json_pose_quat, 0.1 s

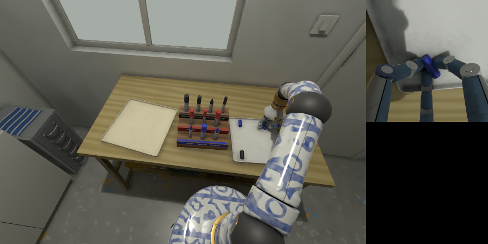R 614 -213 20, -1 1 -100, 55 83 0, 16, tips 0 -15 146, 18 10 147, -12 6 146. Base. Camera 15 161 751, 61 8 -79, 13 -99 0
{"arm": {"position": [0.614, -0.213, 0.020], "rotation": [0.005, -0.288, -0.957, -0.004], "gripper": 0.016, "thumb": [0.000, -0.015, 0.146], "index": [0.018, 0.010, 0.147], "middle": [-0.012, 0.006, 0.146]}, "base": [0.000, 0.000, 0.000]}

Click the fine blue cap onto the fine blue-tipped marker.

{"arm": {"gripper": 0.001, "thumb": [0.000, -0.013, 0.145], "index": [0.012, 0.007, 0.144], "middle": [-0.008, 0.005, 0.144]}}
